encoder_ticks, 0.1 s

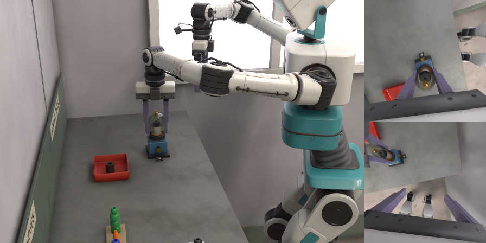R joints 114 17 -92 88 -67 96 -109, 439 -40 199, 0 0 -100, 0 -100 0, 128. L joints 102 25 -99 71 -79 90 148, 560 159 90, 0 0 -100, -97 -22 0, 51. Torso joints 328. Camera 176 1584 748, 19 -90 -39, -98 -20 -1
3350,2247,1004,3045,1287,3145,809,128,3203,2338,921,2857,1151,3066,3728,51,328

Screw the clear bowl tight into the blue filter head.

3350,2247,1004,3045,1287,3145,809,128,3191,2339,940,2857,1137,3076,3417,41,328
